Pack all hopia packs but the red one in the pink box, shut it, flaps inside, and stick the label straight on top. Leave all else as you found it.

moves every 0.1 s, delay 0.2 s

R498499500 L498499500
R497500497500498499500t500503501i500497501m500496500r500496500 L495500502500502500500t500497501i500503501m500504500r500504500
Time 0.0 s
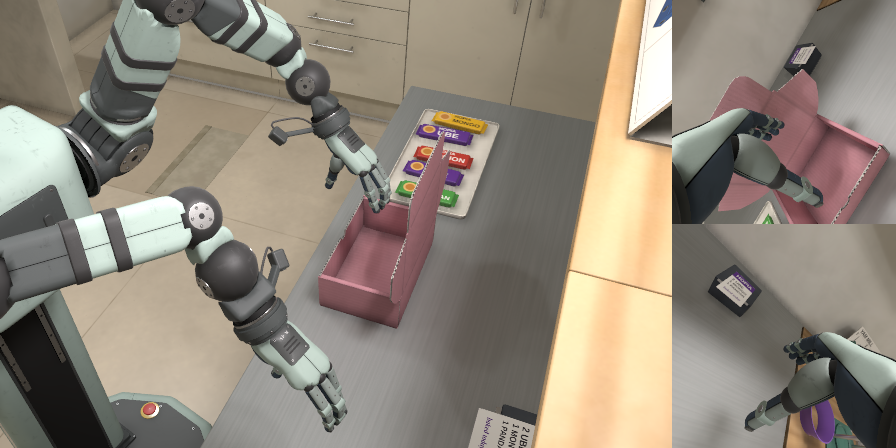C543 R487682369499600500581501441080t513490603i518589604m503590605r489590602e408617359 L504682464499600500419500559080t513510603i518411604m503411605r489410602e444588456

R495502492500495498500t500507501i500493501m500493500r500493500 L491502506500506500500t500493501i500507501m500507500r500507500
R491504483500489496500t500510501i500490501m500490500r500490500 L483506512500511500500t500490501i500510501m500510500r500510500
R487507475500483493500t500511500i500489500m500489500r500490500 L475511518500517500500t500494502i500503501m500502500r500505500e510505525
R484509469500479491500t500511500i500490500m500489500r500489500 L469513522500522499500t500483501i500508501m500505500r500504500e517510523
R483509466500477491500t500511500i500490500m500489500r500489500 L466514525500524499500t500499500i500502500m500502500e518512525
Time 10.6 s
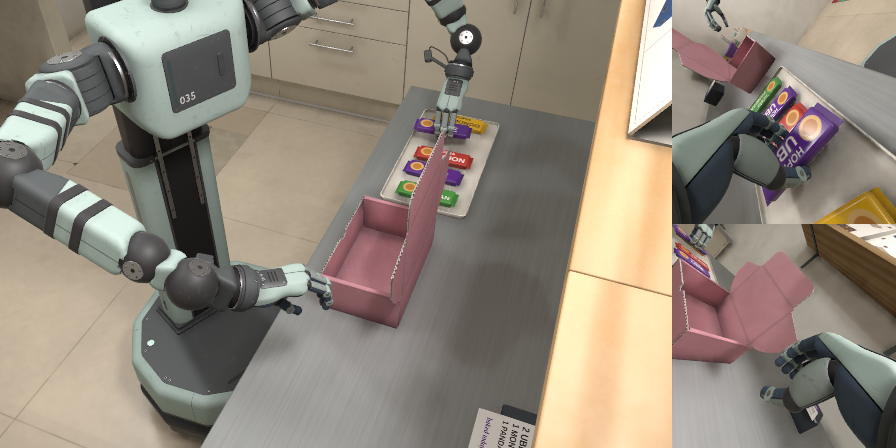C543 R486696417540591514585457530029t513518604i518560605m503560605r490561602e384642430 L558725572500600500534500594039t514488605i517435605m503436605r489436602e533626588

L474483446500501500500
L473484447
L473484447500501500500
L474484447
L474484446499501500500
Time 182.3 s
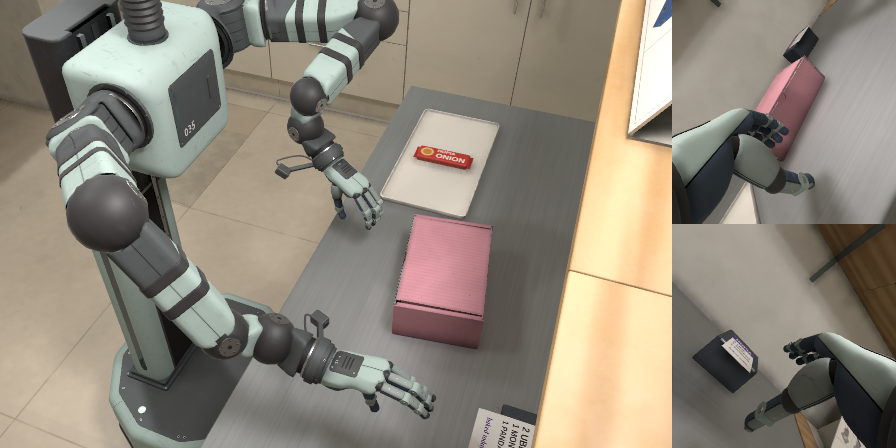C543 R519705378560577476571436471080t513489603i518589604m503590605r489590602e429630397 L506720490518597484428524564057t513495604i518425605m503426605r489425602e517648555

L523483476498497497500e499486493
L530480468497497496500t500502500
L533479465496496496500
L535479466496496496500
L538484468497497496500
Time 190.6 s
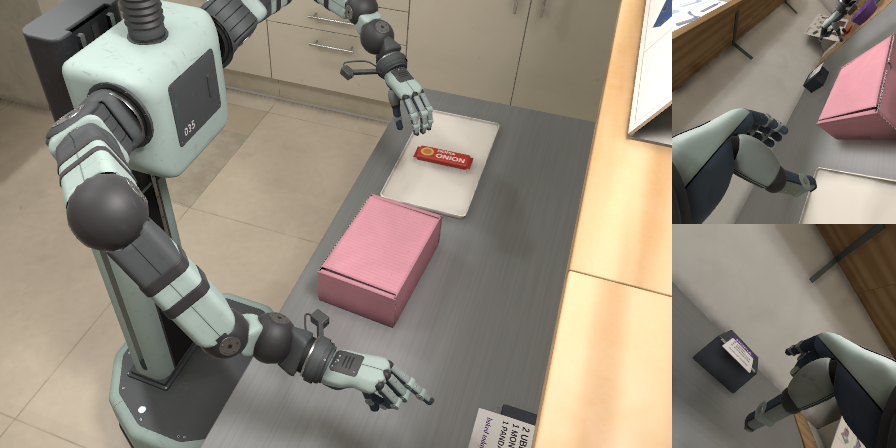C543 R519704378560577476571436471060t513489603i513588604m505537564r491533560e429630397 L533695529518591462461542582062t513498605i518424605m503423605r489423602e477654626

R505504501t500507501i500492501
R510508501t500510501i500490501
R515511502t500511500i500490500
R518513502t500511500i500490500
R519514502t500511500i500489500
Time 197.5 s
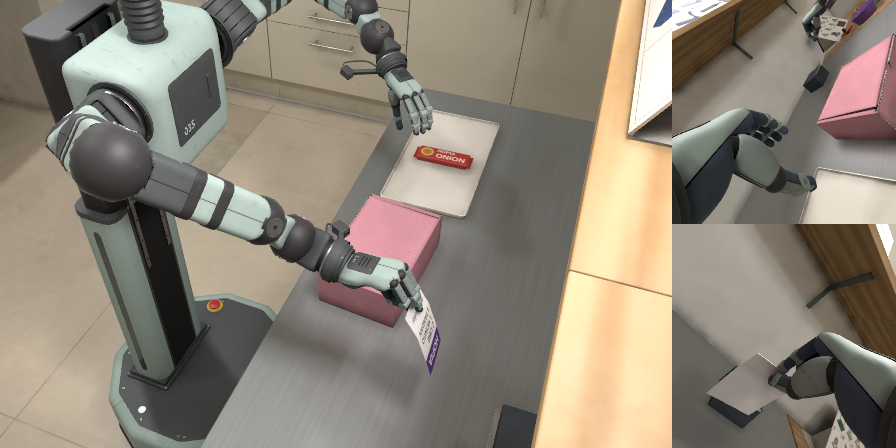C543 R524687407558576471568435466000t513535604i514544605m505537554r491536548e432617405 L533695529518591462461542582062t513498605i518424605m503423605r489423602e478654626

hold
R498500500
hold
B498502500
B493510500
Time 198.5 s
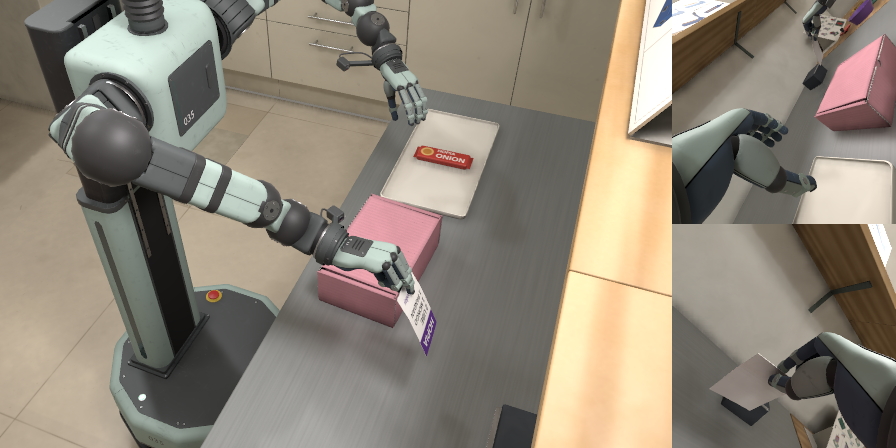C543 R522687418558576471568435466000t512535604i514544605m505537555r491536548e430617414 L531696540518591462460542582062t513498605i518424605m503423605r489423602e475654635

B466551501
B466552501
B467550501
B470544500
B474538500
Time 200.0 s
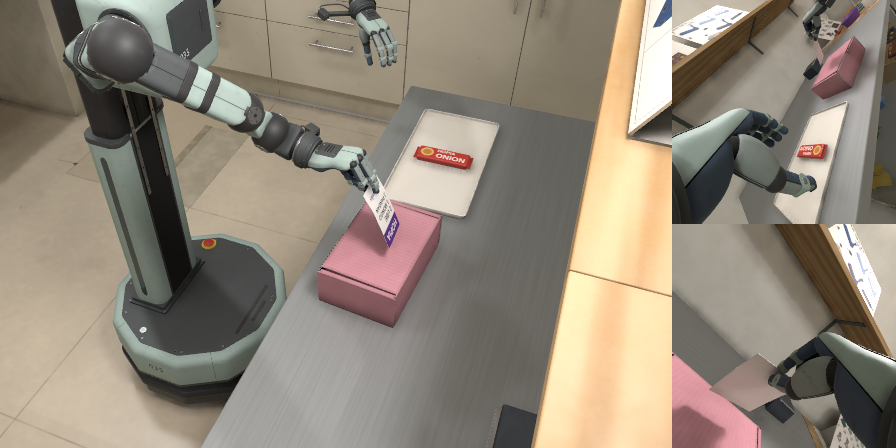C543 R512687472558576472569436466000t512535604i514544605m505537555r491536548e419617469 L521695594518591462460542581062t513498605i518424605m503423605r489423602e464653691

hold
hold
R505506497503503500500t502505499
R511513493507507499500
R514516492508508499500
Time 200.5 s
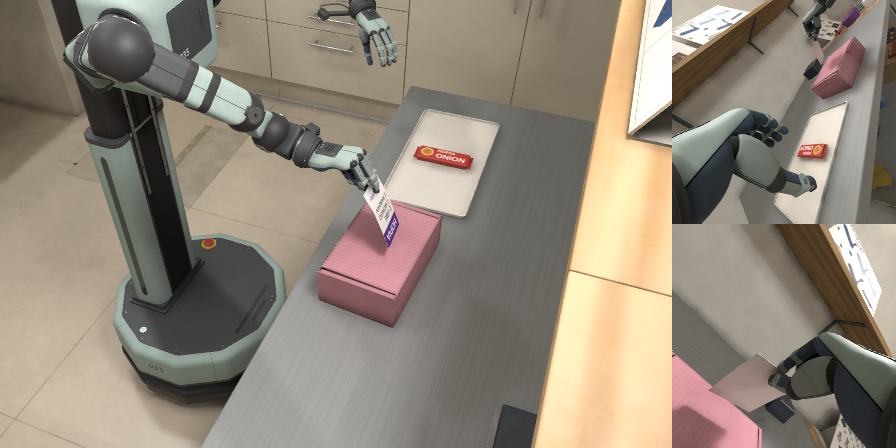C543 R513687472558577472568436465000t512535604i514544605m505537555r491536548e420617469 L521695594518591462460542581062t513498605i518424605m503423605r489423602e464653691

R513515493508507500500
R503514497505504501500
R492513502503501503500
R489511505504500508500
R491509504506500513500
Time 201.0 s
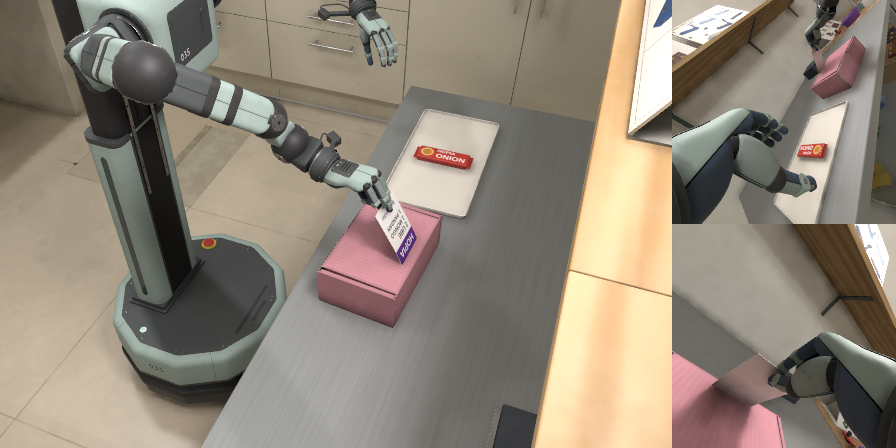C543 R518696470554580475564441450000t513535604i514544605m505537555r491536548e426626469 L521696594518591462460542581062t513498605i518424605m503423605r489423602e464653691

R494509502507500515500
R496510501507500516500
R497511500507500517500
R498511500508500517500
R499511500508500516500
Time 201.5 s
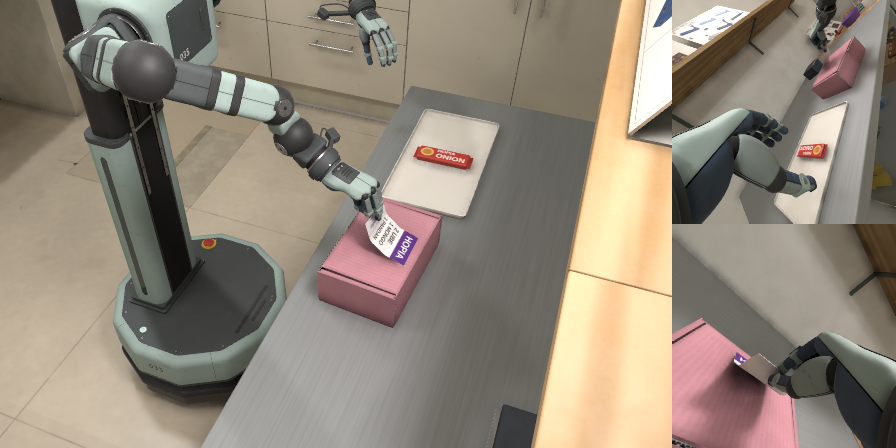C543 R514702472531594486576466445000t513535604i514544605m505537555r491536548e426626469 L521696594518591462460542581062t513498605i518424605m503423605r489423602e464653691

R501510499507500516500e514505508
R503509498507500517500
R503507498508500516500
R503505498507500515500
R503503498506500513500
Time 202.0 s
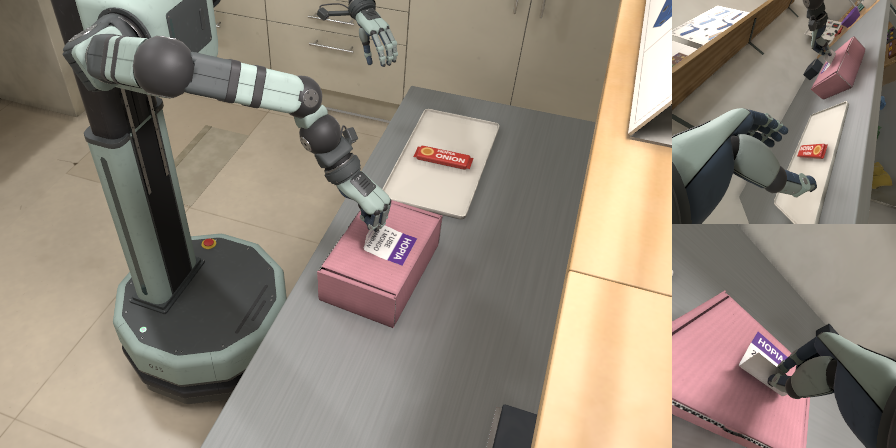C543 R514709472500600501581500442000t513535604i514544605m505537555r491536548e433626473 L521695594518591462460542581062t513498605i518424605m503423605r489423602e464653691

R501501499504500508500
hold
hold
Rt501504499i500497499
R498500499t500501500i500499500
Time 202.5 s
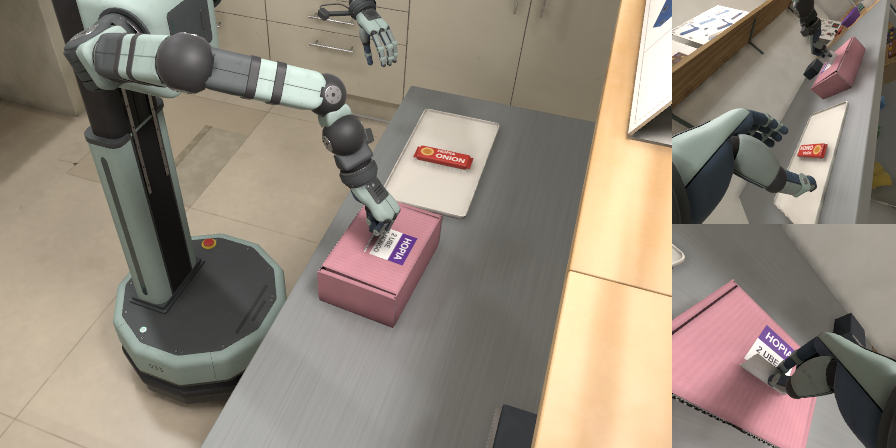C543 R515710471484598509580518442000t513535604i514544605m505537555r491536548e440628479 L521696594518591462460542581062t513498605i518424605m503423605r489423602e464653691

R498501500t500499500i500501500
R498502500
R498503500t500498500i500501500
R497503500i500501500
R497504500t500495500i499503499
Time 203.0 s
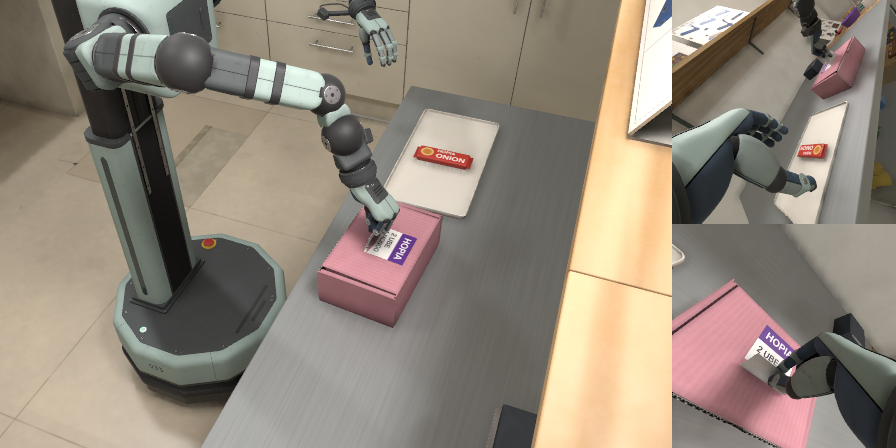C543 R515710472485598509580518442000t512534604i514545605m505537555r491536548e440628479 L521695595518591462460542581062t513498605i518424605m503423605r489423602e464653691

R497505500t500490500i499507499m500500502r500499502
R497506500t500484500i499510500m500499504r500499504
R497507500t500479501i499512501m500500503r500498505
R497508500t501477500i499513501m500501503r500499504
R497507501t502478499i500512500m500501503r500499503
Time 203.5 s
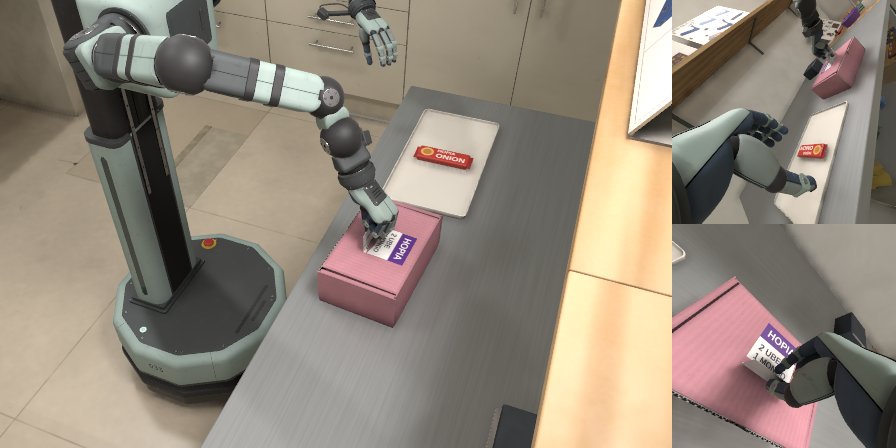C543 R514712472485598509580517442007t512525603i513553605m505537558r491535551e440629478 L521695595518591462460542581062t513498605i518424605m503423605r489423602e464653691

R497503501t503480498i500512500m500500502r500500502
R495501502i500513501m500500502r500500502
R494500502i499515501
R494501502t499503501i499515500m500499502
R495502500t499511502i500512499
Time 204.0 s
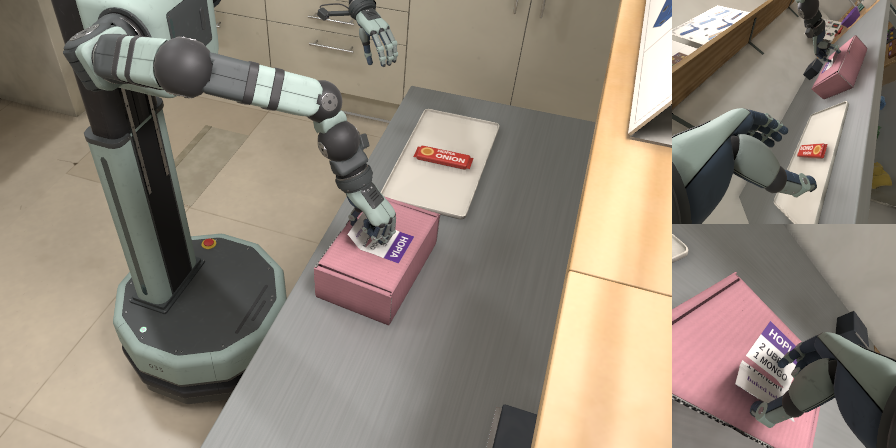C543 R513713472485599508580517442040t514498603i513564605m505537561r491534555e439629477 L521695595518591462460542581062t513498605i518424605m503423605r489423602e464653691

R495502500t499508502i500501500m500499500
Rt499507501i500493500m500500497r500500498
Ri500491500m500500497
Rm500500497r500500497
Rt500503500m500500497
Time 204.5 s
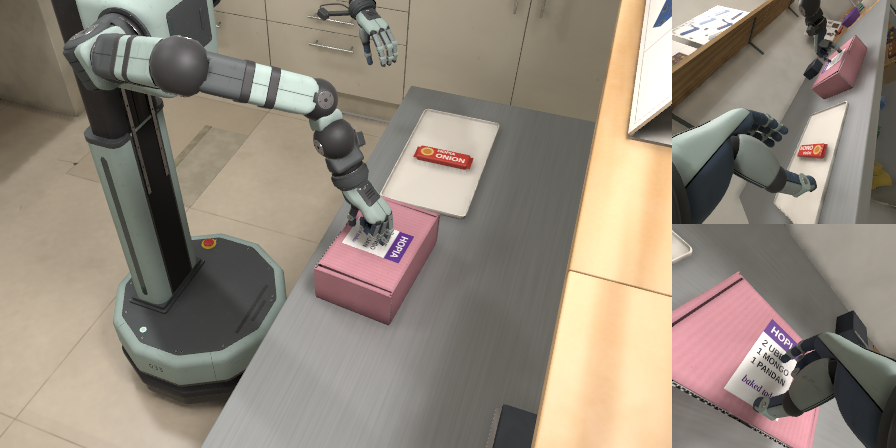C543 R512713473485599508580517442035t513506604i513570605m505536561r491534555e438628477 L521696595518591462460542581062t513498605i518424605m503423605r489423602e465653691

Rt500501500i500505500m500500503r500500502
R496501500i500507500
R494502501i500508500
R492502503
R490502505i499505501
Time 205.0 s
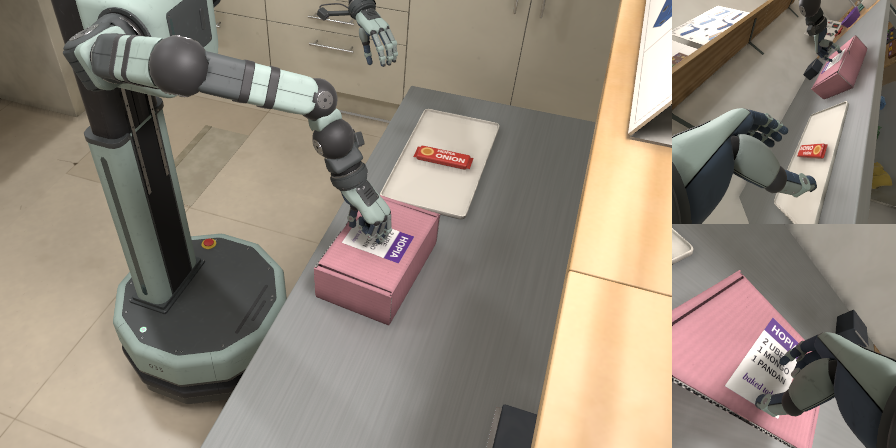C543 R511713473485599508580517442031t512508605i513568605m505536562r491534555e438628477 L521695595518591462460542581062t513498605i518424605m503423605r489423602e464653691

R489503506
R489503505i500498501
R492503503
R495503501i501491501
Ri501490500
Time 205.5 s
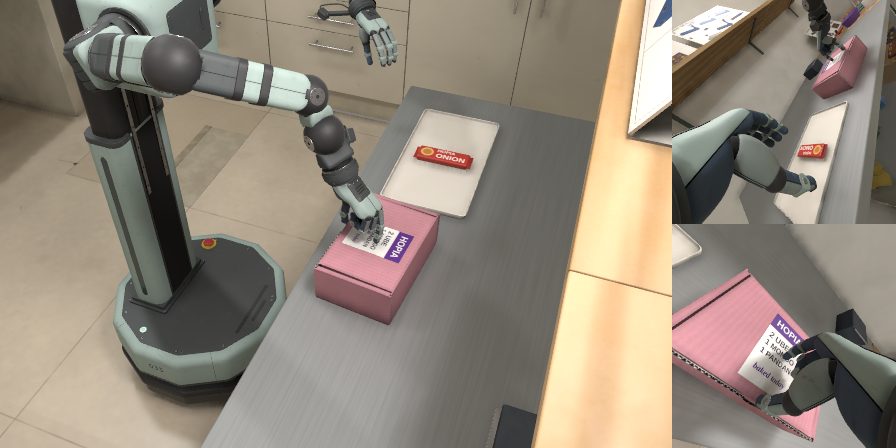C543 R507713476486599508580516442037t512508605i512579605m505536562r491534555e435627475 L521696595518591462460542581062t513498605i518424605m503423605r489423602e464653691

Ri501489500
Ri501490500
R495503501i501492500
R490502504i501493500
R484502508
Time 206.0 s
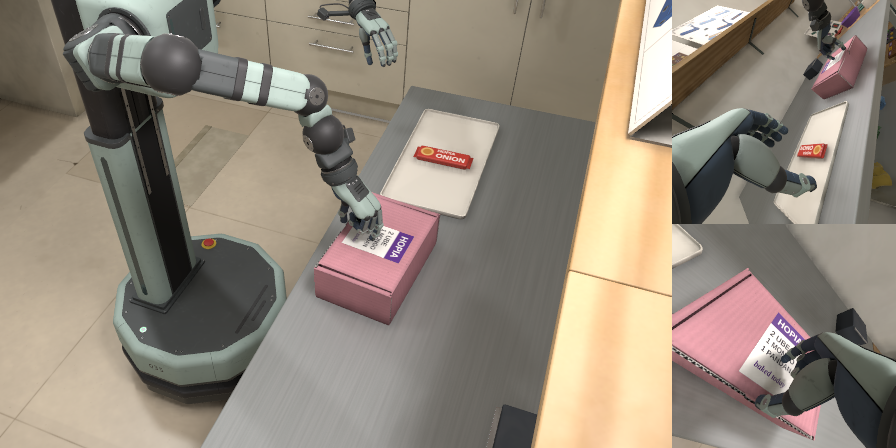C543 R507713476486599508580516442033t512508605i512571605m505536562r491534555e435626475 L521696595518591462460542581062t513498605i518424605m503423605r489423602e464653691

R480502511
R480502514
R490502517i500498501
R503502520i500499501
R515503511
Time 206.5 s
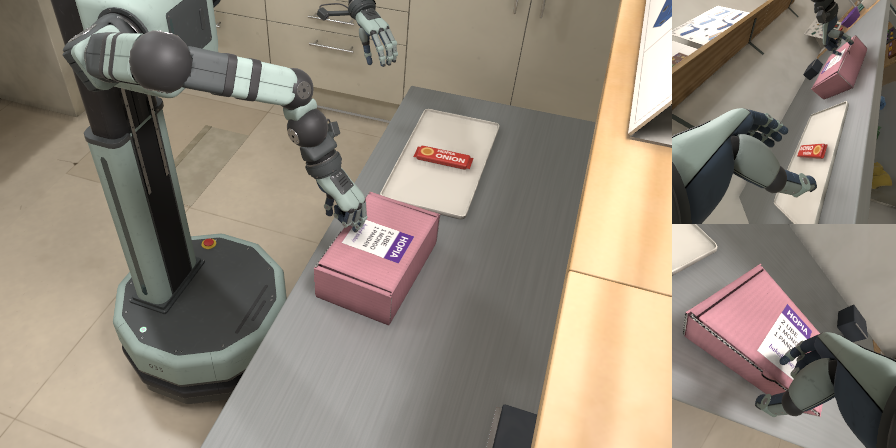C543 R500713482486599508580516442031t512508605i513567605m505536562r491534555e432624473 L521695594518591462460542581062t513498605i518424605m503423605r489423602e464653691

R522503499i500502500
R525503491i500505500
R527502486i500507500
R527502485i500509500
R526502485i500509500
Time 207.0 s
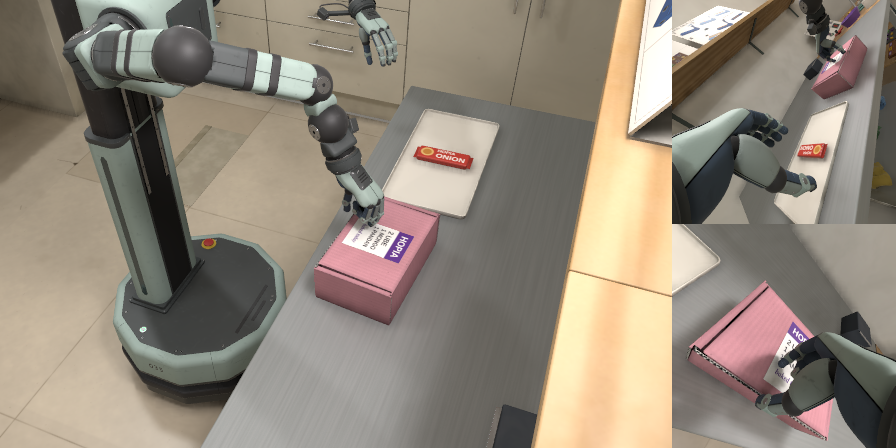C543 R510713483485598508580517442029t512508605i513563605m505536562r491534555e439626479 L521696595518591462460542581062t513498605i518424605m503423605r489423602e465653691

R525502484i500510500
R521502483i500509500
R507502479i500508500
R493502475
R484502473
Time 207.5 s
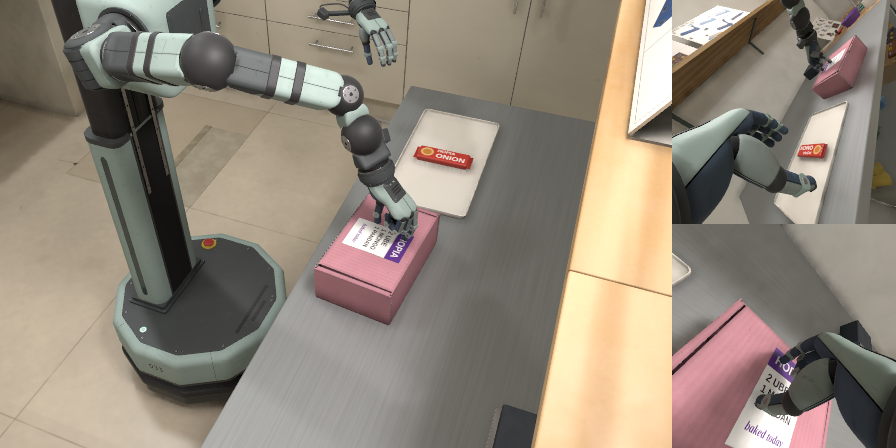C543 R523713475485598509580518442032t512508605i513570605m505536562r491534555e447632486 L521696595518591462460542581062t513498605i518424605m503423605r489423602e465653691

R480502476
R476502490i499500500
R472502505i499497500
R469502513i499493501
R468501515i500492501
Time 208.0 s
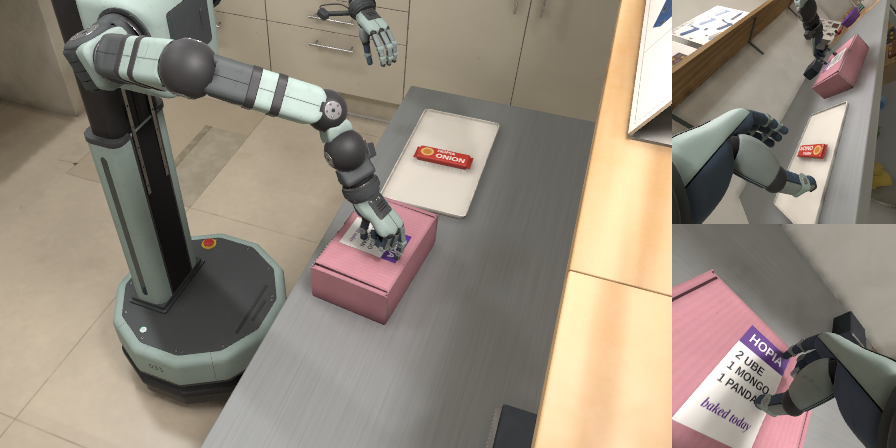C543 R513714466485599508580517442037t512508605i512579605m505536562r491534555e438629477 L521696594518591462460542581062t513498605i518424605m503423605r489423602e464653691

R469501515i500491501
R471502514i501491500
R473502512i501492500
R477502510i501493500
R486501506
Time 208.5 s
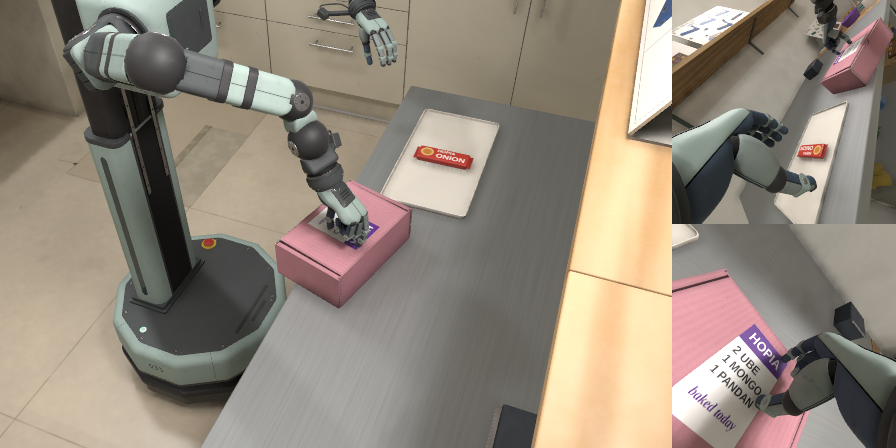C543 R499713474486599508580516442034t512508605i512572605m505536562r491534555e430624472 L521695594518591462460542581062t513498605i518424605m503423605r489423602e464653691

R493501502
hold
hold
R498493500t500498500i500499500
R498485500500499500500t500495500i500503501
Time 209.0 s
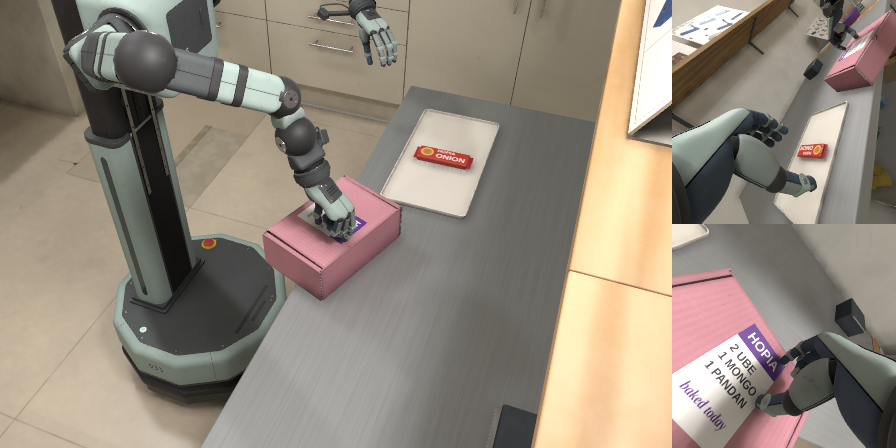C543 R495713476485599508580517442032t512508605i513569605m505536562r491534555e427623471 L521696594518591462460542581062t513498605i518424605m503423605r489423602e464653691

R498476497500497498500t500492500i500510500
R496471492499496495500
R494473486497493492500
R493478481495490489500i500503500
R492482478495489488500
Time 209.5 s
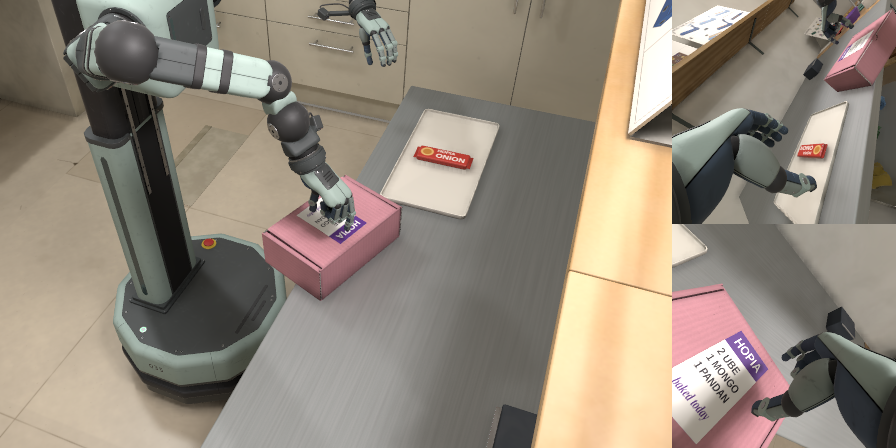C543 R494703473489599506583512446043t512501605i513577605m505536562r491534555e421618470 L521696595518591462460542581062t513498605i518424605m503423605r489423602e464653691

R492484478495489488500
R492485479495490488500
R493485481495491488500
R494489486496493491500
R496493491498495495500
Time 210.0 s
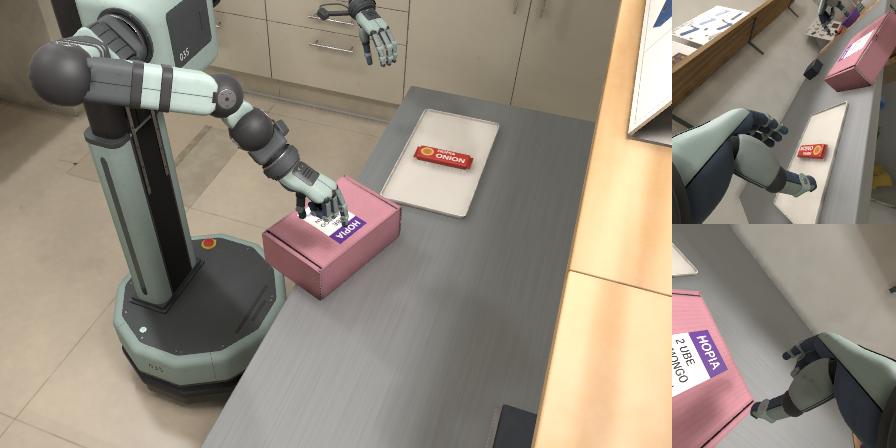C543 R491693462511599496592488464045t512500605i513579606m505536562r491534555e401621461 L521695594518591462460542581062t513498605i518424605m503423605r489423602e464653691

R499496496499497497500
R499499499
hold
hold
R495502507500496501500
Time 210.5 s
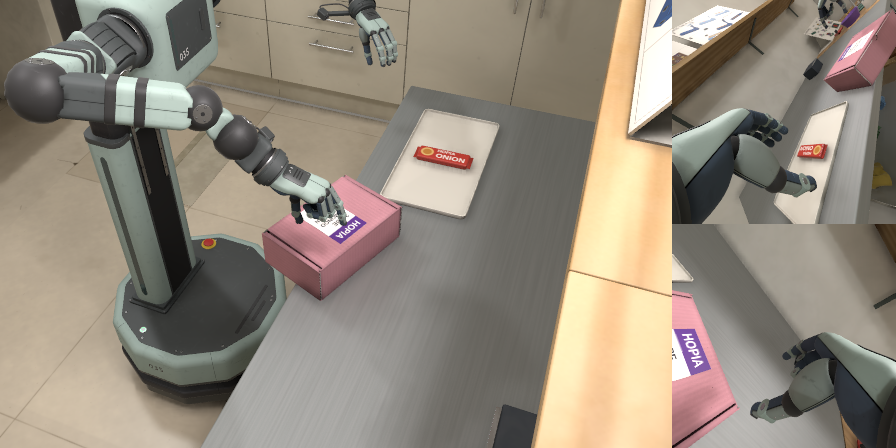C543 R490691458519598494593480471045t512500605i513579606m505536562r491534555e391626458 L521696594518591462460542581062t513498605i518424605m503423605r489423602e465653691

R491504514499491502500
R486507521497486503500e492508497
R482509528496481503500
R481510531496479503500
R481510531496479504500
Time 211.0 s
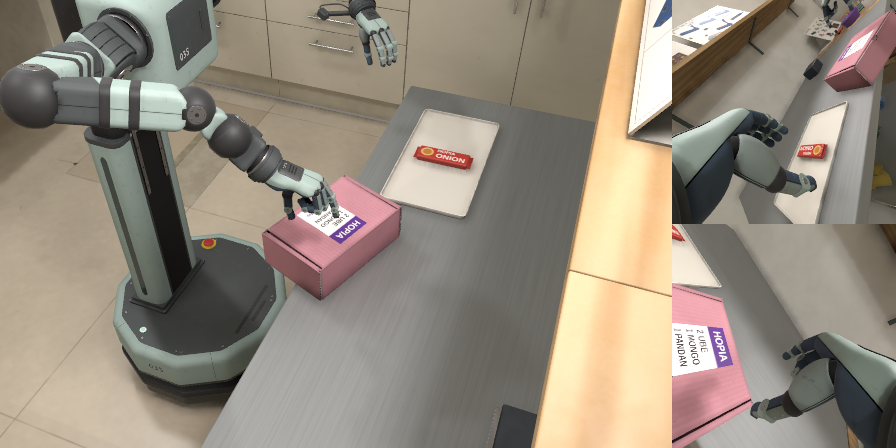C543 R486694465516598494598483487045t512500605i513579606m505536562r491534555e389628457 L521695594518591462460542581062t513498605i518424605m503423605r489423602e465653691

R481511530496480505500
R481511531497480504500
R481511531497479504500
R482510530496479504500
R485510526494480502500
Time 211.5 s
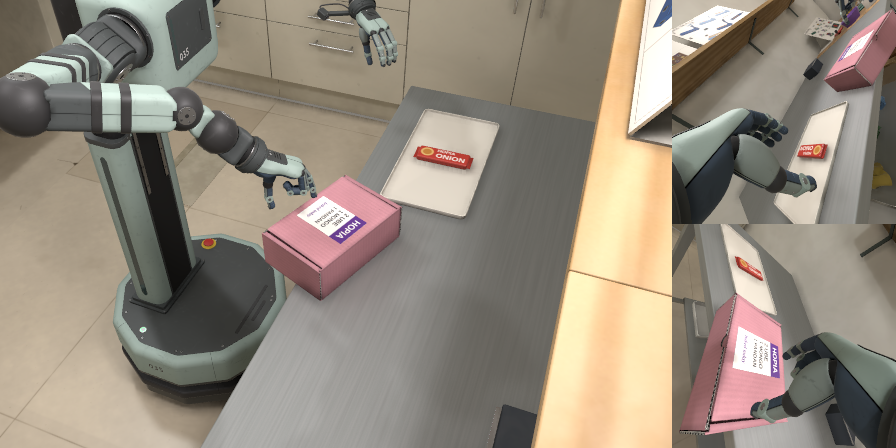C543 R476700483512599493596491528045t512500605i513579606m505536562r491534555e384631456 L521695594518591462460542581062t513498605i518424605m503423605r489423602e465653691

R489511523493481499500
R492512520492481497500
R494512517491482496500
R495514514492484496500
R496518510494488497500
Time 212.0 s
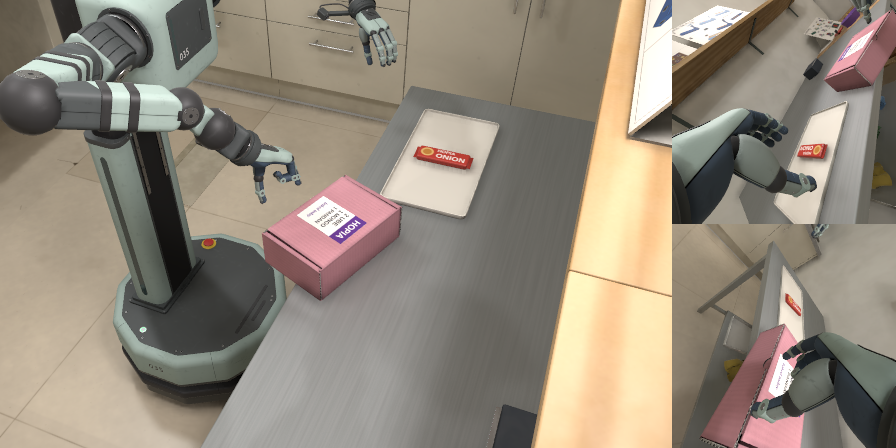C543 R470706495516597484578497562045t512500605i513579606m505536562r491534555e387630456 L521695594518591462460542581062t513498605i518424605m503423605r489423602e465653691

R499524504497493499500
R502528499499498500500 L499499499
R502524497e510513497 L500500494500501500500
R501517497 L501501487
R501508497500500499500 L503503478501502500500
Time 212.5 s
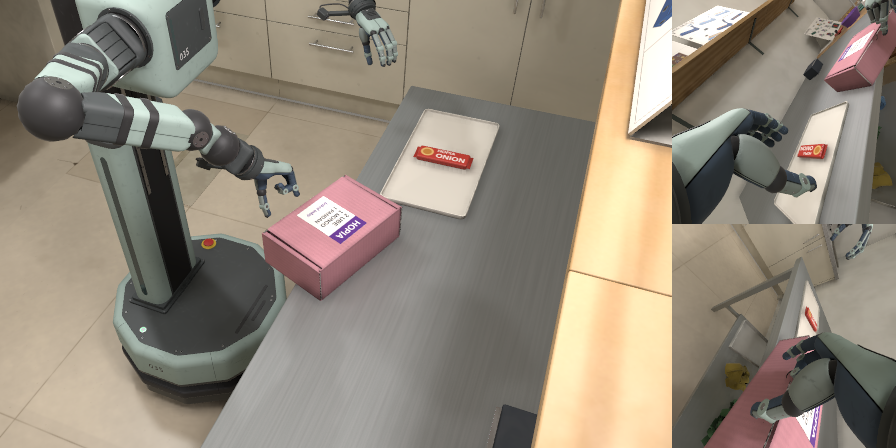C543 R470718499521596479568501574045t512500605i513579606m505536562r491534555e395633456 L521695594518591462460542582062t513498605i518424605m503423605r489423602e465653691

R503502495 L505504469502504500500
R506499493 L506504462502505500500
R509499491500499500500 L506505459501505501500
R511500489500497500500 L505505458501505501500
R511500487500496500500 L505504459501505500500
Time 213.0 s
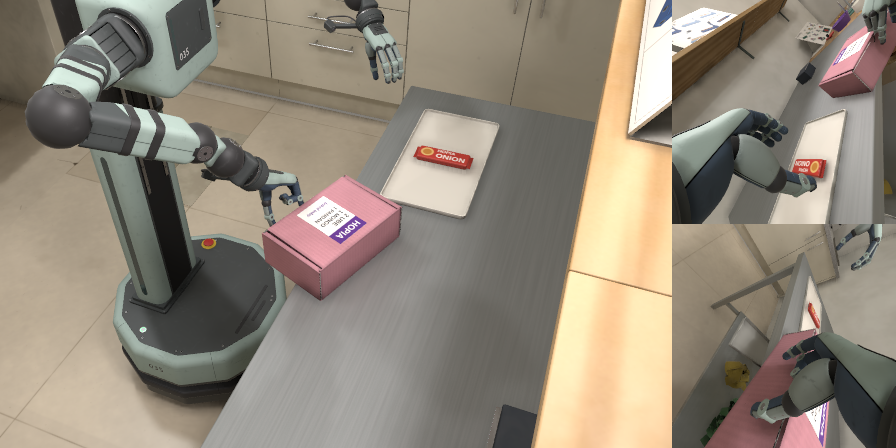C543 R473722496522595480567500574045t512500605i513579606m505536562r491534555e397636455 L524698579515592464465539585062t513498605i518424605m503423605r489423602e479640679

R513499485500494500500 L506504460501505500500
R515499483500492500500t500501500 L506504459501505500500
R516499482500492499500t500506501i500495501m500500499r500500499 L506505459502505500500
R516499482500492499500t500507501i500494501m500500497r500500497 L506505459502505500500
R516499482500492500500 L505505460501504500500e515506458
